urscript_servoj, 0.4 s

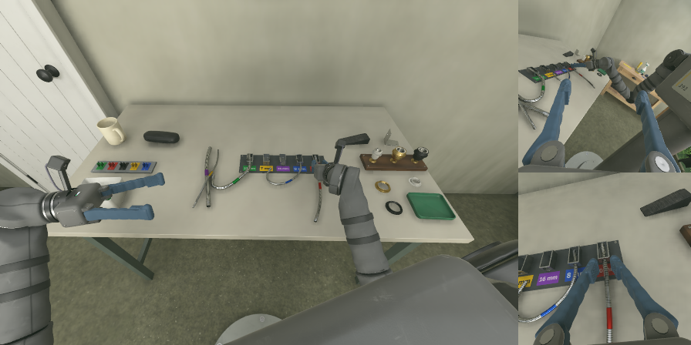R joints -4 12 12 120 158 79 -7, 541 -421 38, 75 -27 -60, -34 -94 0, 23. L joints 15 22 1 109 -105 111 -71, 429 111 238, -10 -99 -7, -93 7 37, 124. Camera 94 -25 624, 62 -21 -75, -32 -95 0
servoj([-0.0675, 0.2083, 0.2017, 2.0986, 2.7655, 1.3701, -0.1249]) # right
rq_move(208) # right
servoj([0.2666, 0.3884, 0.0225, 1.9004, -1.8261, 1.9345, -1.2462]) # left
rq_move(0) # left

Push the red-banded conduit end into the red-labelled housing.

servoj([-0.0738, 0.1938, 0.2043, 2.0657, 2.7772, 1.3152, -0.1137]) # right
